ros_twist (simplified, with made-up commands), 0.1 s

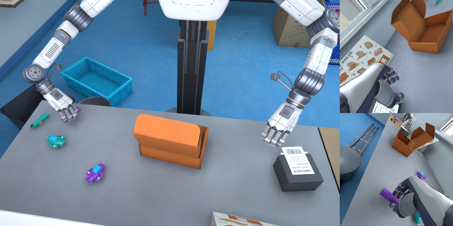R 425 -497 804, 0 0 -100, 37 93 0, 19, tips 16 30 124, 21 64 126, 4 64 125, -13 60 122, -28 61 109. L 504 327 896, 0 0 -100, -80 61 0, 37, tips 15 -21 124, 21 -73 125, 4 -73 125, -13 -73 122, -27 -76 109. Base. Camera 1093 57 1608, -67 -11 -74, -14 99 -1

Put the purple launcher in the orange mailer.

right_twist: {linear: {x: 0.002, y: -0.003, z: 0.017}, angular: {x: 0.00, y: 0.00, z: 0.00}}
right_gripper: {position: 0.004}
right_thumb: {thumb_x: 0.000, thumb_y: 0.000, thumb_z: 0.000}
right_index: {index_x: 0.000, index_y: 0.000, index_z: 0.000}
right_middle: {middle_x: 0.000, middle_y: 0.000, middle_z: 0.000}
right_ring: {ring_x: 0.000, ring_y: 0.000, ring_z: 0.000}
right_little: {little_x: 0.000, little_y: 0.000, little_z: 0.000}
left_twist: {linear: {x: 0.000, y: 0.000, z: 0.000}, angular: {x: 0.00, y: 0.00, z: 0.00}}
left_gripper: {position: 0.036}
left_thumb: {thumb_x: 0.000, thumb_y: 0.000, thumb_z: 0.000}
left_index: {index_x: 0.000, index_y: 0.000, index_z: 0.000}
left_middle: {middle_x: 0.000, middle_y: 0.000, middle_z: 0.000}
left_ring: {ring_x: 0.000, ring_y: 0.000, ring_z: 0.000}
left_little: {little_x: 0.000, little_y: 0.000, little_z: 0.000}
cmd_vel: {linear: {x: 0.000, y: 0.000}, angular: {z: 0.00}}
